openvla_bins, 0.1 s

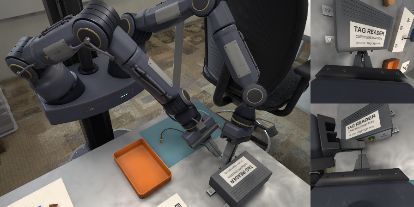R 203 162 748, 62 75 23, -75 65 -12, 1. L 228 179 723, -29 92 26, -72 -3 -70, 8. Base. Camera 662, -2 -75 -66

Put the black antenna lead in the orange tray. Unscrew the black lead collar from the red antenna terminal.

128 128 128 128 128 128 0 128 128 128 128 128 128 0 128 128 128
